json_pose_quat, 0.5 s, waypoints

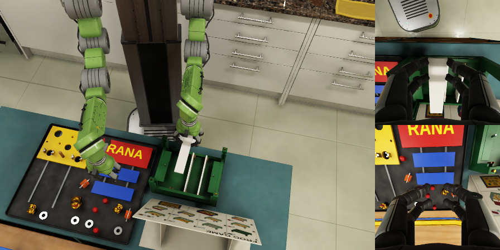R 569 -147 191, -3 0 -100, 25 97 0, 24, tips 19 -20 147, 18 20 147, -18 20 146, -18 -20 147. L 393 156 120, 0 -3 -100, 27 96 -3, 32, tips 19 24 146, 18 -24 146, -18 -24 146, -18 24 146. Base. Camera 1058 139 1363, -51 1 -86, 3 100 0
{"right": {"position": [0.569, -0.147, 0.191], "rotation": [0.016, -0.128, -0.992, 0.000], "gripper": 0.024, "thumb": [0.019, -0.020, 0.147], "index": [0.018, 0.020, 0.147], "middle": [-0.018, 0.020, 0.146], "ring": [-0.018, -0.020, 0.147]}, "left": {"position": [0.393, 0.156, 0.120], "rotation": [0.002, 0.135, 0.991, -0.015], "gripper": 0.032, "thumb": [0.019, 0.024, 0.146], "index": [0.018, -0.024, 0.146], "middle": [-0.018, -0.024, 0.146], "ring": [-0.018, 0.024, 0.146]}, "base": [0.000, 0.000, 0.000]}

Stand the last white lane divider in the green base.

{"right": {"position": [0.571, -0.042, 0.231], "rotation": [0.022, 0.284, -0.958, -0.010], "thumb": [0.019, -0.020, 0.146], "index": [0.018, 0.020, 0.146], "ring": [-0.018, -0.020, 0.146]}, "left": {"position": [0.441, 0.169, 0.161], "rotation": [0.211, 0.306, 0.889, 0.267], "gripper": 0.017, "thumb": [0.019, 0.003, 0.138], "index": [0.018, 0.007, 0.133], "middle": [-0.018, 0.006, 0.133], "ring": [-0.018, -0.007, 0.133]}}
